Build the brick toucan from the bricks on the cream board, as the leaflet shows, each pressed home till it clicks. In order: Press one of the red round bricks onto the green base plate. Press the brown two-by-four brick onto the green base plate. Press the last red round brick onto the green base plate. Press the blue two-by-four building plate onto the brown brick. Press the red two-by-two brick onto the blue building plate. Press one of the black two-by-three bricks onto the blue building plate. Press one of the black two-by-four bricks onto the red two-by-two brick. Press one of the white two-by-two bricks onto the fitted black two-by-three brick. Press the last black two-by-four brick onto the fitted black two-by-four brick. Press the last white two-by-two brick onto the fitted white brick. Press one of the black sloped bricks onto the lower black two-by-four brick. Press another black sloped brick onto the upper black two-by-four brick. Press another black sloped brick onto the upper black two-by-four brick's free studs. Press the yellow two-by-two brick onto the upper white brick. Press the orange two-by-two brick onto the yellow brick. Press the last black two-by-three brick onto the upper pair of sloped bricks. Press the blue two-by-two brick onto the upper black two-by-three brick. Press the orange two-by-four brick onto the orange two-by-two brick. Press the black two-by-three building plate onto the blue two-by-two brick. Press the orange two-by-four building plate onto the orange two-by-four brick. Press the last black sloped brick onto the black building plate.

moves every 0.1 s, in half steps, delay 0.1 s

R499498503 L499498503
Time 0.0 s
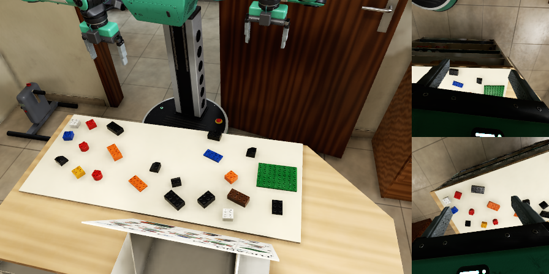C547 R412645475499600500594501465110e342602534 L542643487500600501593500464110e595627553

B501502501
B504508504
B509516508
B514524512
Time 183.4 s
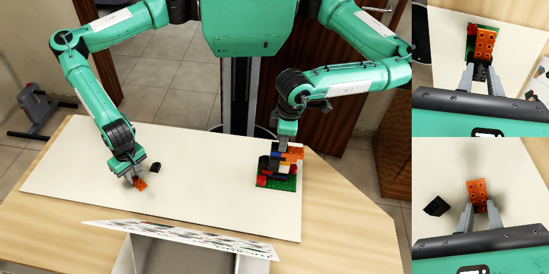C547 R430713403500600500431500427025e382632478 L549677403500600501480501402025e634633436

L502532503
L502524503
L502514503
L502502503
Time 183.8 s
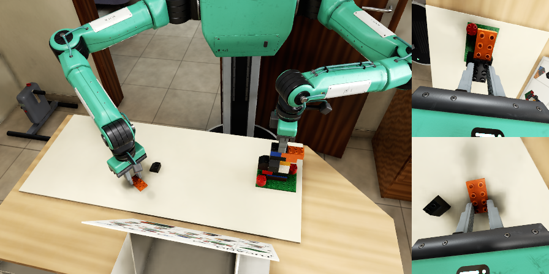C547 R430713403500600500431500427025e383632478 L549678403500600501480501402025e634634437

L502500503
hold
hold
R508482502 L502500503500500500527
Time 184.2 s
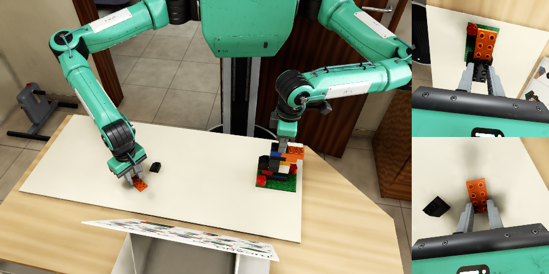C547 R430713402500600500431500427025e382632478 L549678403500600501480501402025e634634437

R517468502 L502498503
R542456501500496500500 L506488506
R569450500500492500500 L514478513
R591446499500490500500 L536474528
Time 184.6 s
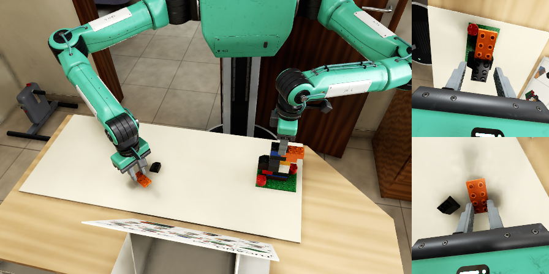C547 R437706402500600500433500426025e383631477 L549676403500600502480501402052e634633437

R604448501500490500500 L560480544e558488529
R611450502500488500500 L581488558
R611450502500486500500 L591496568
R611454502500486500500 L594504573500500500500
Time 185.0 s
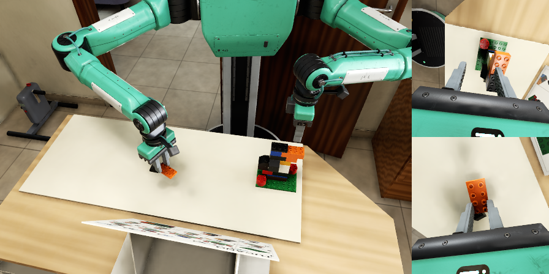C547 R462694402500600500441500419025e393628463 L566673416500600501480501402052e652631447

R610454500500486500500e566480433 L592508570497500499500
R610454500500484500500 L584512563
R610454500500484500500 L569516553
R607454499500484500500 L546516536
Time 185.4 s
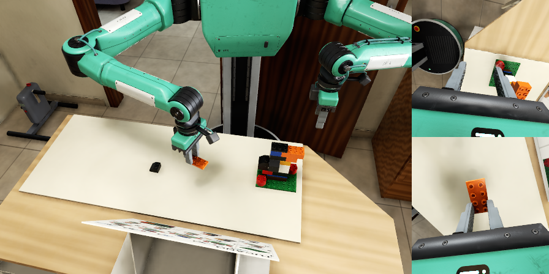C547 R487684401499600500451500413025e408623449 L584675429500600499480499402052e669632463

R607454499500484500500 L525516520
R607456499502484499500 L510510510
R607456499501484497500
R606454500499486498500
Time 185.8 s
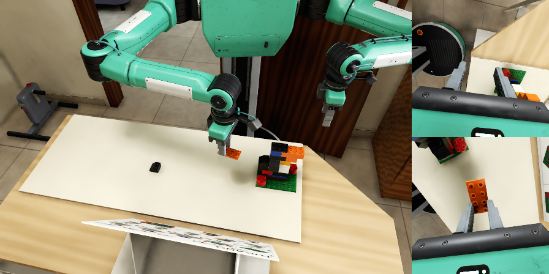C547 R511674400500600501462501408025e427619438 L587678432500600500480500402052e672633467

R607454502499486498500
R608458501500486500500
R611462502500486500500
R613474501499486498500
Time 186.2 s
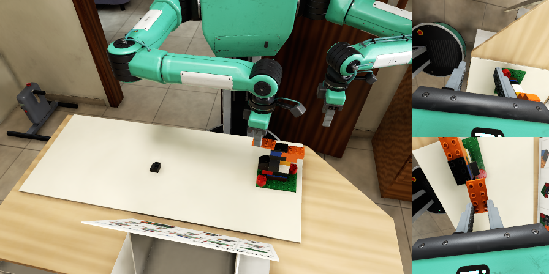C547 R536665400499600501472501404025e449615432 L587678432500600500480500402052e672633467

R608490501497488499500
R588518501497490499500 L497498502
R563544501499492498500
R532548500
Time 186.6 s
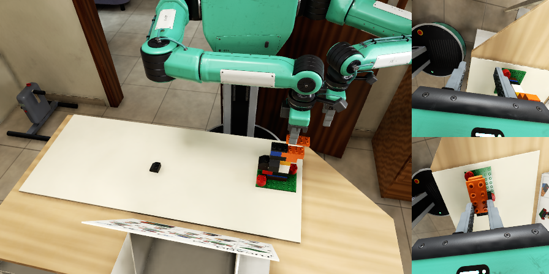C547 R556669400499600500480500402025e468616430 L587678432500600500480500402052e672633467

R510538501
R498520501
hold
hold
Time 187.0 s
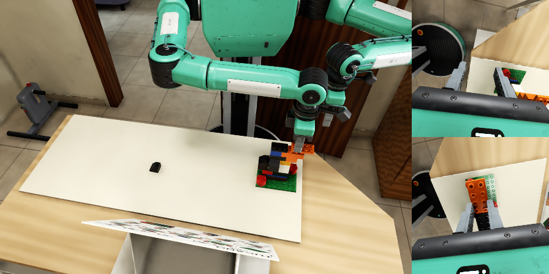C547 R557674400500600500480500402025e469619430 L587678432500600500480500402052e672633467

hold
hold
R497498502
R493498504 L495500503
R493498504 L494500501
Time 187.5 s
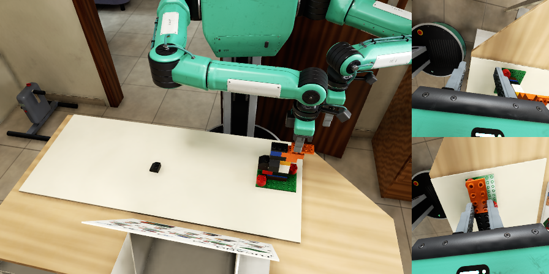C547 R557674400500600500480500402025e469619430 L587678432500600500480500402052e672633467

hold
R497498502
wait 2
R497500502
R497504502
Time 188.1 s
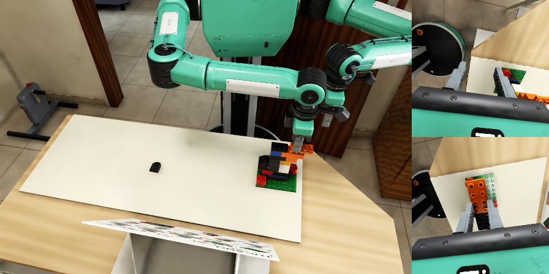C547 R557674400500600500480500402025e469619430 L587678432500600500480500402052e672633467

R495504503
R493502504
R490500503
R490502503
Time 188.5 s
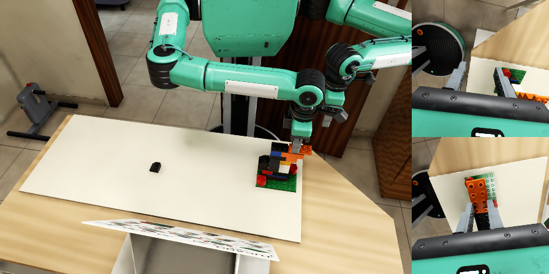C547 R556675400500600500480500402025e467620430 L587678432500600500480500402052e672633467

R495502503
R498502501
R498514501
R498528501
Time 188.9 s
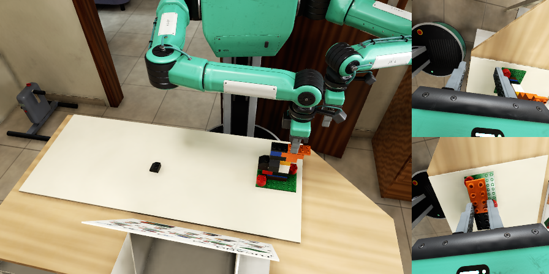C547 R555676400500600500480500402025e467620430 L587678432500600500480500402052e672633467

R497534502 L498498501
R497532502
R497524504
R497512504
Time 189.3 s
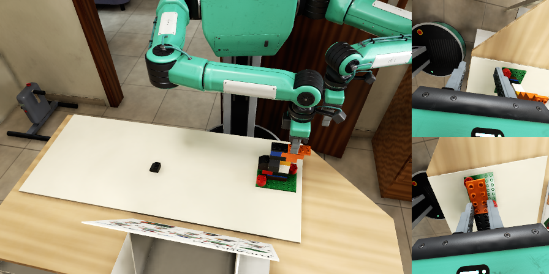C547 R555676400500600500480500402025e467621430 L587678432500600500480500402052e672633467

R497508504
R497506504
hold
hold
hold
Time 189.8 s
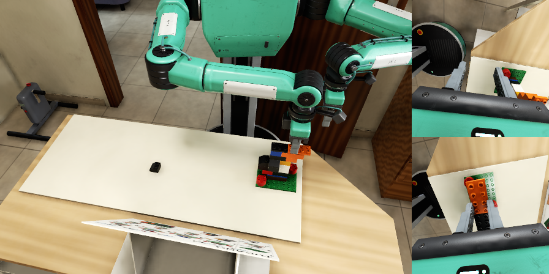C547 R555676400500600500480500402025e467620430 L587678432500600500480500402052e672633467

R499500503
R502496503
hold
R499496503499500498500
R495496503
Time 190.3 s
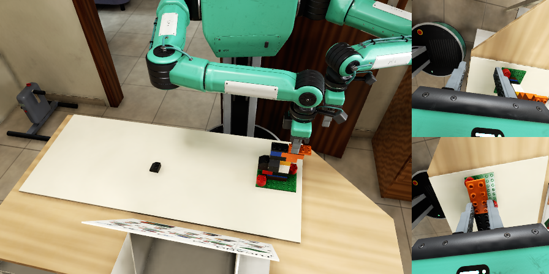C547 R556676400500600500480500402025e467620430 L587678432500600500480500402052e672633467

hold
R495498503
hold
hold
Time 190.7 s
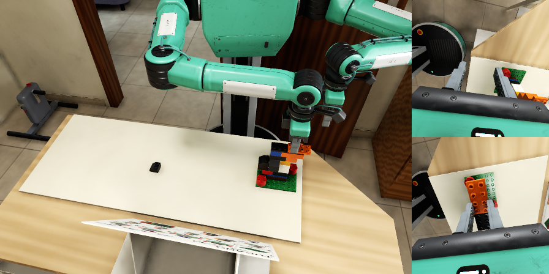C547 R555676400501600500480500402025e467620430 L587678432500600500480500402052e672633467

R499500503
R500500504498500501500
R498502505
R496502505
R497502502
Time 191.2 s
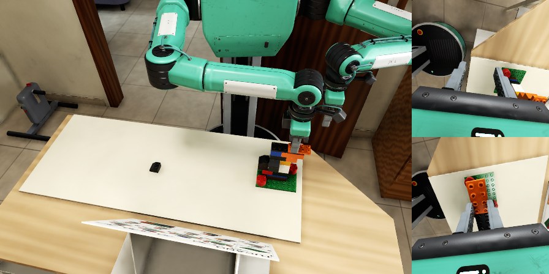C547 R555676401500600499480499402025e467620430 L587678432500600500480500402052e672633467

R497506499
R497518499
R497532502
R497532502500500500500
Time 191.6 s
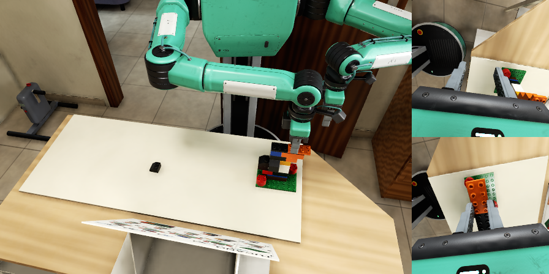C547 R555677400501600499480499402025e467621430 L587678432500600500480500402052e672633467

R497526502
R497516502
R497504502
R497500502
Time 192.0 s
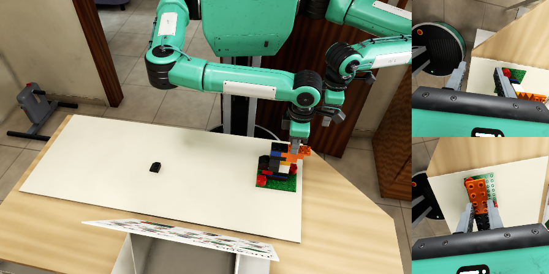C547 R555677400501600499480499402025e467621430 L587678432500600500480500402052e672633467

hold
hold
hold
R497500504500500500527
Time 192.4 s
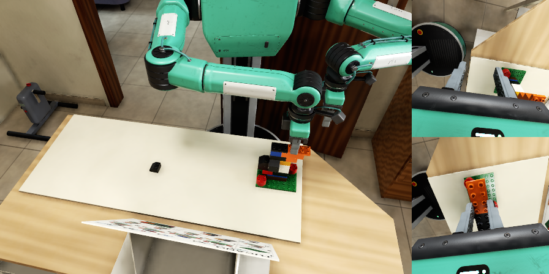C547 R555677400501600499480500402025e467621430 L587678432500600500480500402052e672633467

hold
hold
hold
R497494502
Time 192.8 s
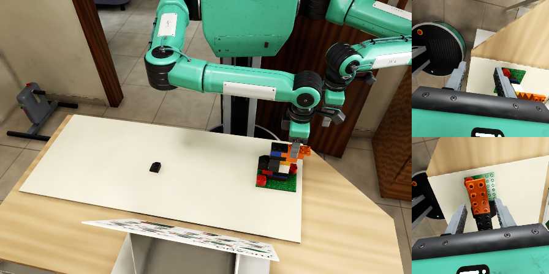C547 R555677400501600499480500402052e467621430 L587678432500600500480500402052e672633467

R495482503
R489468504
R460464506
R428472511
